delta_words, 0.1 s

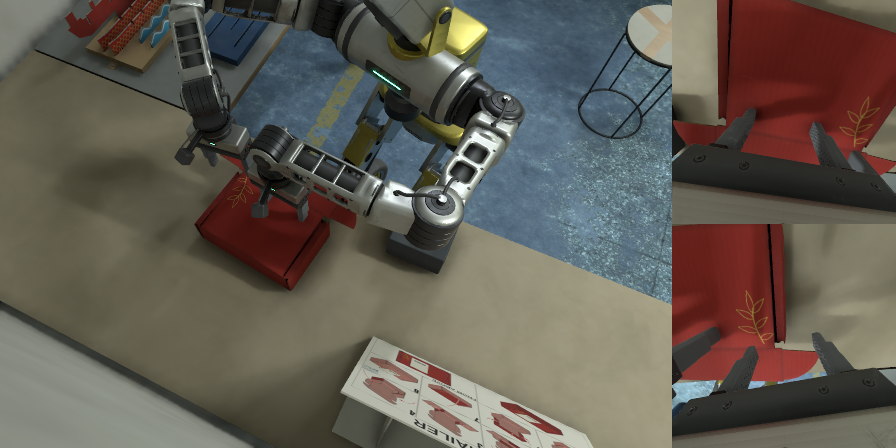R -230 885 565, 5 100 -3, -93 5 35, 76. L -115 900 477, 0 100 1, -85 0 53, 76. Base. Camera 990, -1 90 43, 100 1 0

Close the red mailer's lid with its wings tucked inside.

R right 19 down 13 away 28 tipaway 1 ccw 1 tipleft 1 L right 11 near 3 tipnear 1 cw 2 B500500500
